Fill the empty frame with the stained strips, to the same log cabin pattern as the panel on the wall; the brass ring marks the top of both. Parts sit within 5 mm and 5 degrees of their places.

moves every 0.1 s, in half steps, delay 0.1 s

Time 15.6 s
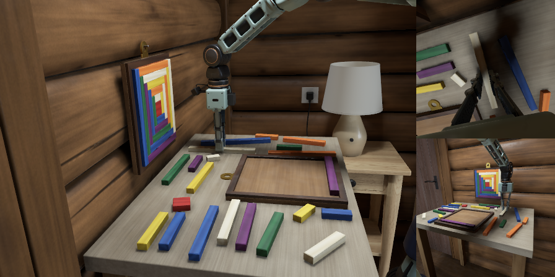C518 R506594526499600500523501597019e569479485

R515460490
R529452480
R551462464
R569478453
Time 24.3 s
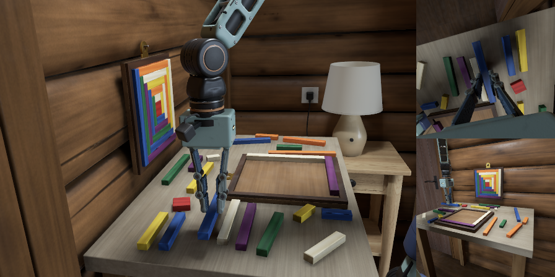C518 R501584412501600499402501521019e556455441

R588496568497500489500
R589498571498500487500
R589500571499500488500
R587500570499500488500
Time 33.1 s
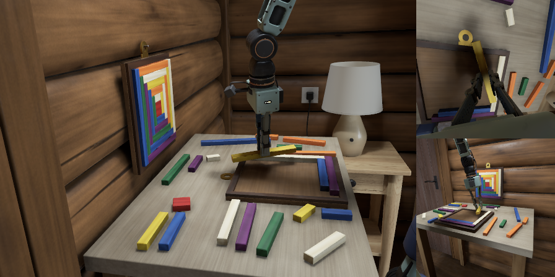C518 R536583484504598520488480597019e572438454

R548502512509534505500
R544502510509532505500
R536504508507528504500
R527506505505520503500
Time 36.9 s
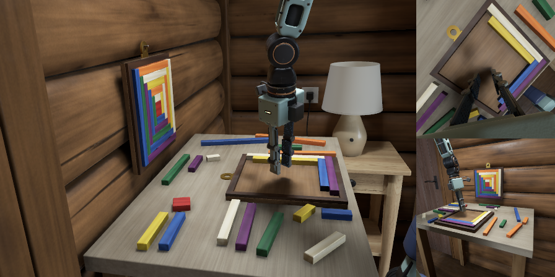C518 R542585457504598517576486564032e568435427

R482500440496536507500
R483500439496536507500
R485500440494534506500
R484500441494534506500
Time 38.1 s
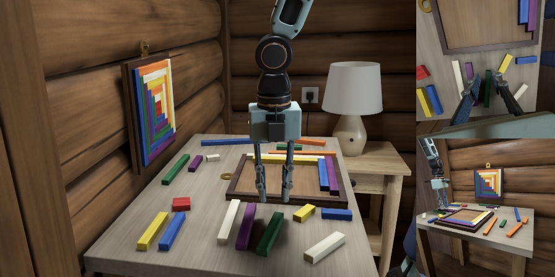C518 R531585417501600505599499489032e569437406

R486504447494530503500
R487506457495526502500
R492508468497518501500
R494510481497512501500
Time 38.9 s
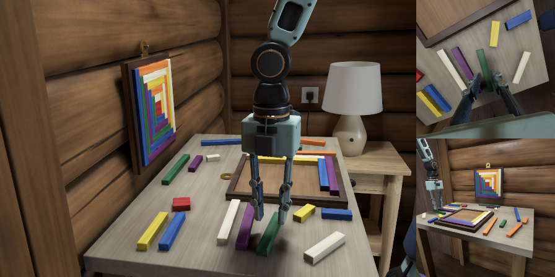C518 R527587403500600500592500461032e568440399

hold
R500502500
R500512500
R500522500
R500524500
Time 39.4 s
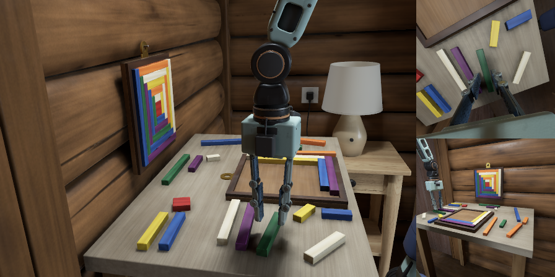C518 R527588403500600500592500461032e568441399

R500522500
R500516500
R500510500
R500504500
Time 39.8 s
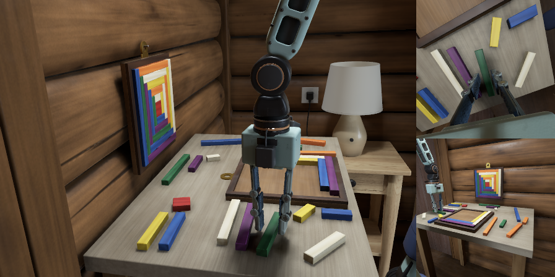C518 R528593403500600500592500461032e565444399

hold
R500500500
R500500500500500500482
hold
hold
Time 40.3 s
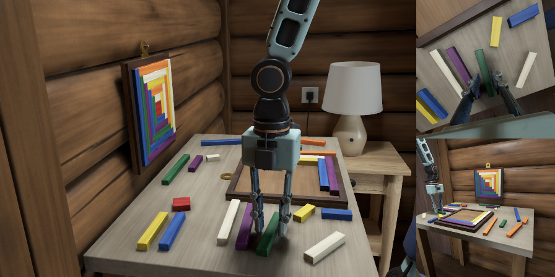C518 R527594403500600500592500461030e565444399

hold
R500498500
R500486500
R501472503500500500494
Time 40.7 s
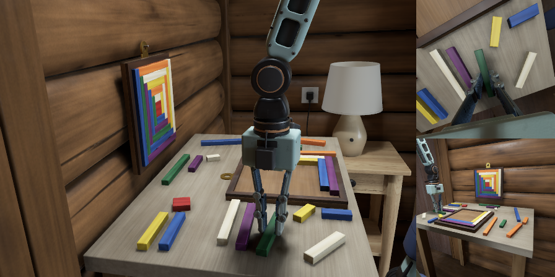C518 R528594403500600500592500461019e565444399

R508458518499498497500
R521454537498496495500
R535464562498496492500
R546482579497494489500
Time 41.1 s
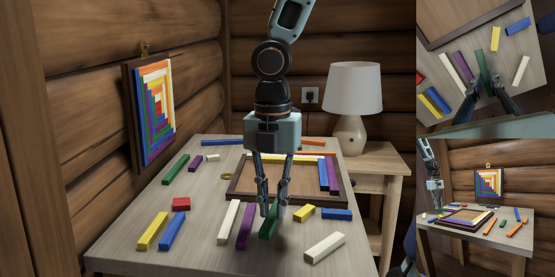C518 R530586407501600499593499463019e569438402

R550494588498494487500
R550498588498494487500
R552500589498492487500
R549500590497492489500
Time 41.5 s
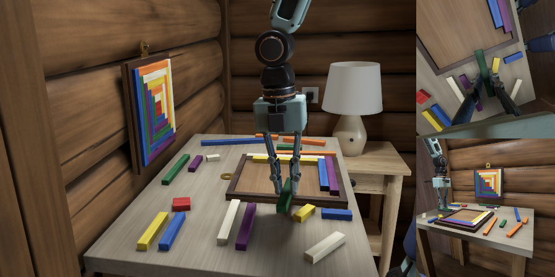C518 R540583425509600497594490467019e569434415

R550500588497494489500
R550500588497494489500
R550502588498494487500
R546502587497494489500
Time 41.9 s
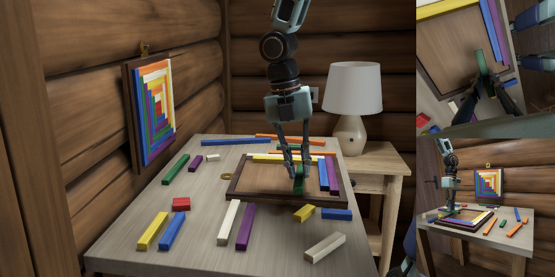C518 R551583445517598495594482472019e569434428

R544502578499494490500
R537504566498494492500
R525506546499496493500
R516508529500498496500
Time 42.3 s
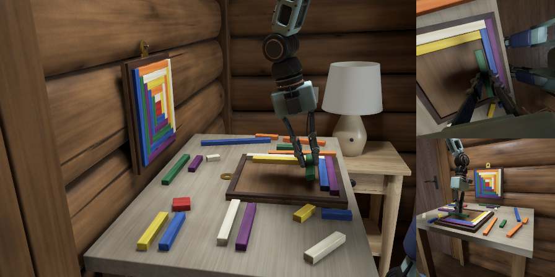C518 R560584462525597493594474477019e568437439

R507506513
hold
hold
hold
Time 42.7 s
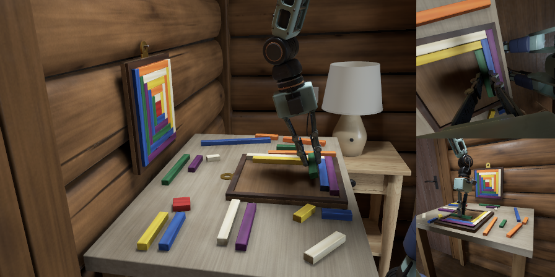C518 R562585466527596494594473478019e567438441

R500510496
R501522494
R501524498
R501520503
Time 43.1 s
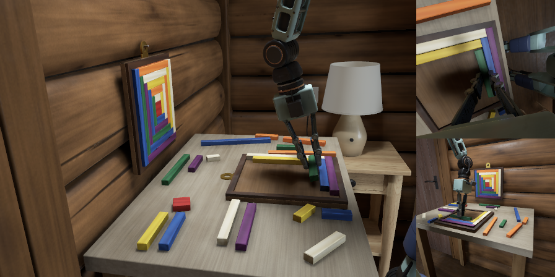C518 R562587465527596494594472478019e566440441

R505512503
R505506503
R503502504
R499502502
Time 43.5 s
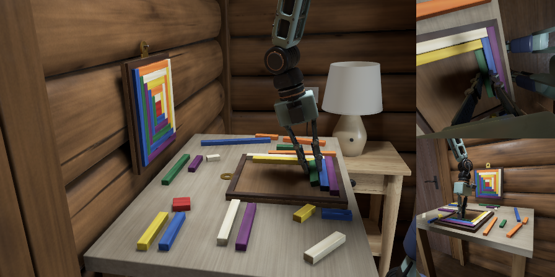C518 R563590465527596494594473478019e565442443

R496500500
R496500498500500500510
R500500500500500500507
hold
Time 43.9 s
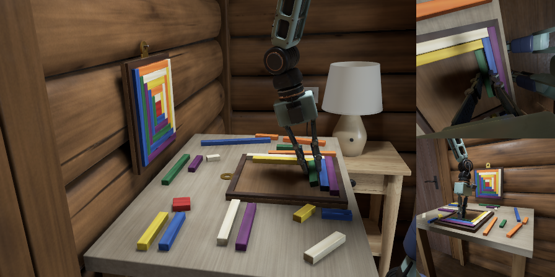C518 R563590465527596494594473478019e565442443

hold
hold
hold
R500498500
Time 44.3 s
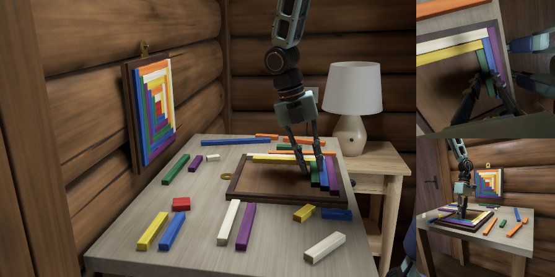C518 R563590466527596494594473478026e565442443

R499486502500498500500
R501476507499496502500e519480506
R505476525497488505500
R510484544494478506500
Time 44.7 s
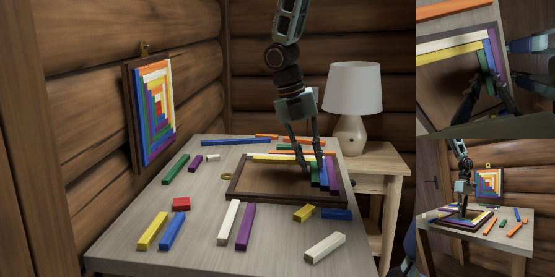C518 R563587467526596494594474481026e568439445

R511490559494472506500
R511496567493468508506
R510498569494466511500
R512500570495464509500
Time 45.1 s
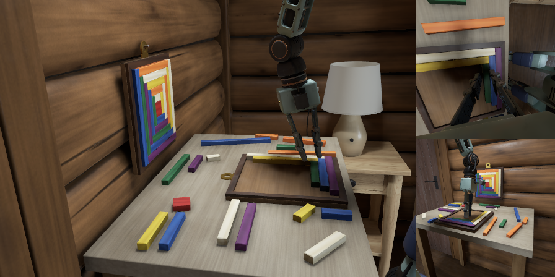C518 R565585478522597494597478499027e572438452

R513500568495466509500
R513500568495466509500
R513500568497466510500
R513500568497466510500
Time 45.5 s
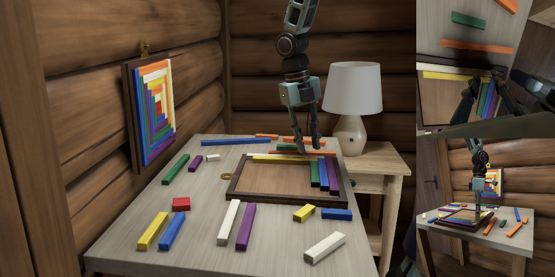C518 R568585493517599496595485526032e579438464

R513500568498464508500
R513500568498464508500
R511502567498466508500
R512502570498466508500
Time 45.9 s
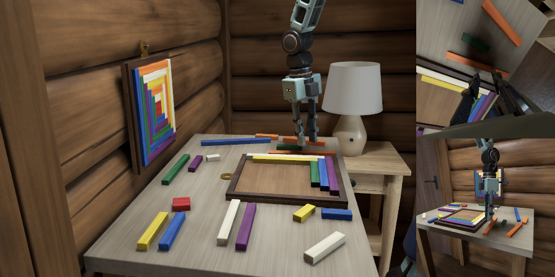C518 R570585508511599497586492551032e587439475

R512500570500464509500
R513500568500466509500
R513502568501466507500
R511504567501466507500
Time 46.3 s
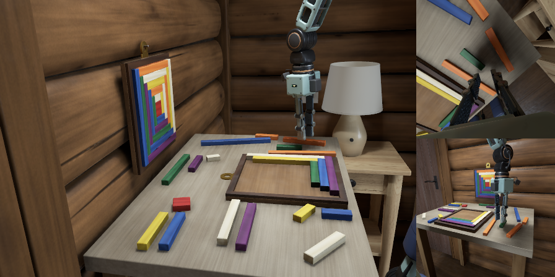C518 R573585523506600498570497571032e596442484

R510504560502468508500
R511506551502474508500
R508508536502482505500
R504510522501488503500
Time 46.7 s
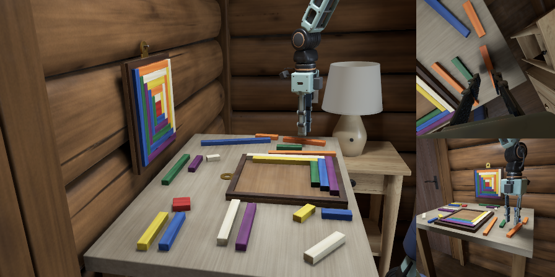C518 R575586536500600500552500585032e604446492

R501506512
hold
hold
hold
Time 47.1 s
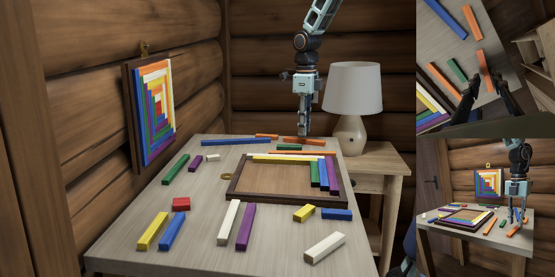C518 R576588540499600500547500588032e606449494

R500510500
R500522500
R500528500
R500524500
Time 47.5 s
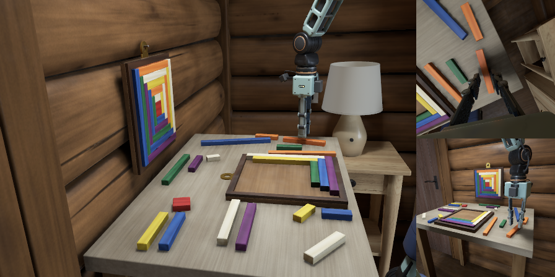C518 R576590539499600500547500588032e606450495

R500516500500498500500
R500508500
hold
R501502498
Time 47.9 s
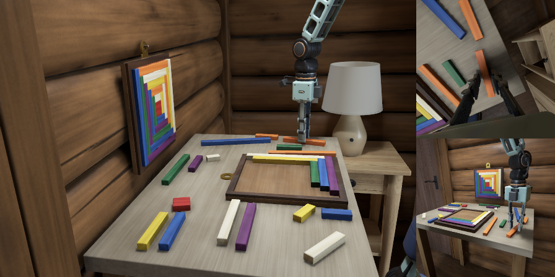C518 R576593540499600500547500588032e605453497

R500502500500500500482
hold
R500500500
hold
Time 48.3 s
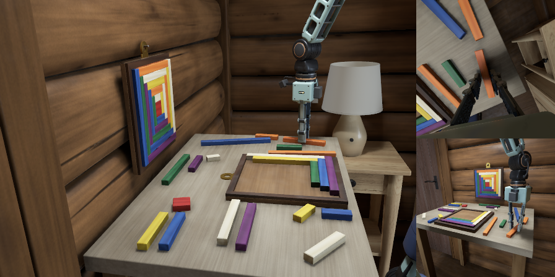C518 R576594540499600500547500588023e605453497

hold
hold
R500498500500500500494
R500484500
R498470495
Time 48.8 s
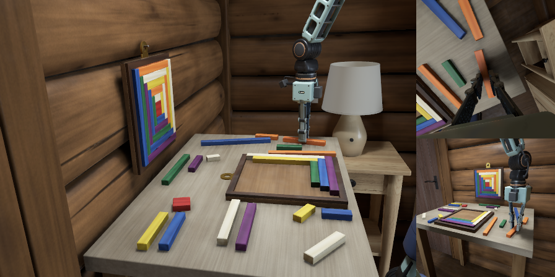C518 R576593540499600500547500588019e605453497

R489458478503498499500
R479454459505496498500
R467464432509492496500
R456482413512488495500
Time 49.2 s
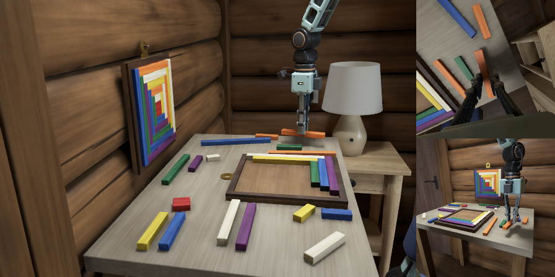C518 R573585533500600503545497589019e604445491

R452494404512486495500
R452498404512488495500
R454500404512488495500
R452500404512488495500
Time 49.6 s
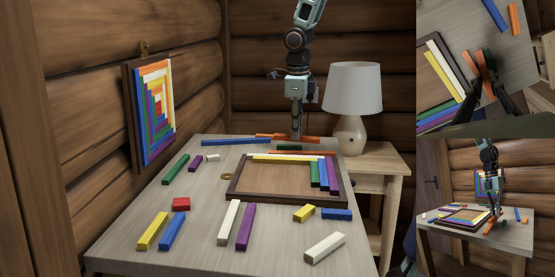C518 R563583512502599513536487592019e590437475

R452500404513488493500
R452500404513488493500
R457502415510488494500
R464504428509490496500
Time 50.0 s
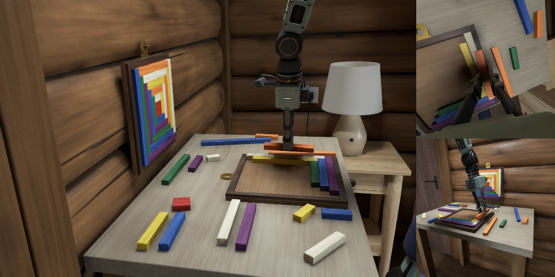C518 R553583492505597522527477594019e575435452

R476508448506494497500
R484508466504496497500
R492506486
R497502496
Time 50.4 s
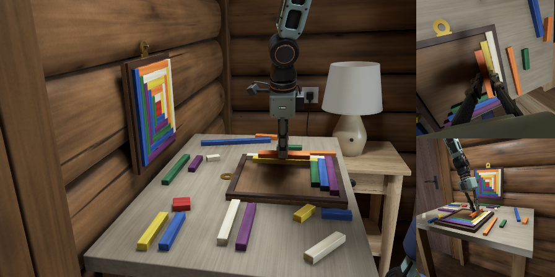C518 R548585482506596527522473594019e568437437

hold
hold
R500510500
R499522502
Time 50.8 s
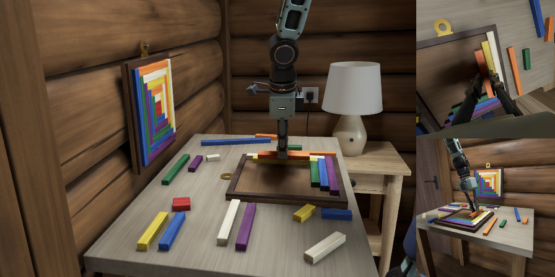C518 R548585482506596526522473594019e567437437

R499524502
R501520503
R504512505
R508508507
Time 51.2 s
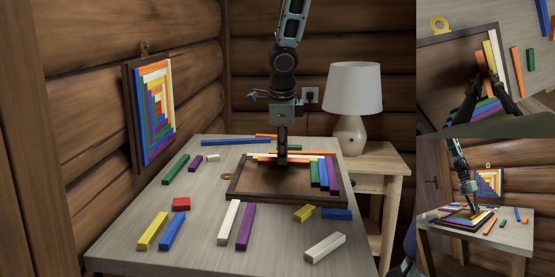C518 R548590482506596526522473594019e564441438

R505502503
R499500497
hold
R499500497500500500510
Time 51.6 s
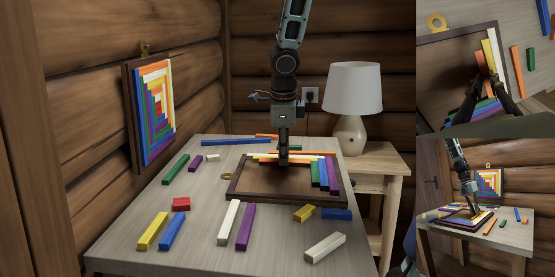C518 R548590482506596526522473594019e564442438

R500500500500500500507
hold
hold
R500498500
